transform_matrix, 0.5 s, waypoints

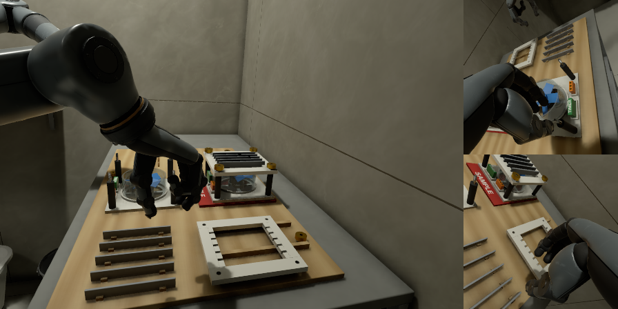R 618 -195 967, 0 0 -100, 90 43 0, 38, tips 17 20 124, 26 74 125, 6 74 124, -13 40 66. L 497 179 972, 3 -1 -100, -50 86 -2, 22, tips 17 -28 124, 25 -66 124, 6 -66 124, -13 -41 66. Base. Camera 602 -574 1171, 27 91 -31, 96 -26 7
right matrix: -0.431 0.902 -0.004 0.618 0.902 0.431 -0.002 -0.195 0.000 -0.004 -1.000 0.967; gripper: 0.038; thumb: 0.017 0.020 0.124; index: 0.026 0.074 0.125; middle: 0.006 0.074 0.124; ring: -0.013 0.040 0.066
left matrix: -0.863 -0.505 0.032 0.497 -0.505 0.863 -0.009 0.179 -0.023 -0.024 -0.999 0.972; gripper: 0.022; thumb: 0.017 -0.028 0.124; index: 0.025 -0.066 0.124; middle: 0.006 -0.066 0.124; ring: -0.013 -0.041 0.066
base: 0.000 0.000 0.000

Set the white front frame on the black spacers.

right matrix: -0.431 0.902 -0.004 0.618 0.902 0.431 -0.002 -0.195 0.000 -0.005 -1.000 0.967; middle: 0.006 0.074 0.125
left matrix: -0.863 -0.505 0.031 0.497 -0.505 0.863 -0.009 0.179 -0.022 -0.024 -0.999 0.971; thumb: 0.017 -0.027 0.124; index: 0.026 -0.067 0.124
base: 0.029 0.000 0.000
